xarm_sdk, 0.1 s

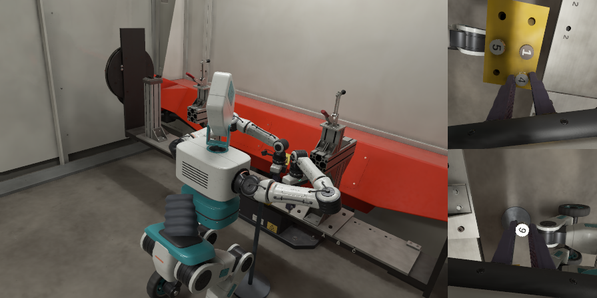R 285 -300 173, 0 0 -100, -98 18 0, 23. L 372 -145 150, 0 0 -100, 94 33 0, 27. Base. Camera -952 -945 1043, 68 61 -41, 69 -72 7
right.set_servo_cartesian([284.6, -299.6, 173.5, 179.9, -0.3, -100.5])
right.set_gripper_position(154)
left.set_servo_cartesian([371.9, -144.7, 150.4, 179.8, -0.1, 109.5])
left.set_gripper_position(180)
base.move(0.0, 0.0, 0.0)

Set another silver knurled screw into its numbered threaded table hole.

right.set_servo_cartesian([284.5, -299.6, 173.7, 179.9, -0.3, -100.4])
right.set_gripper_position(95)
left.set_servo_cartesian([371.9, -144.7, 150.7, 179.8, -0.1, 109.5])
left.set_gripper_position(90)
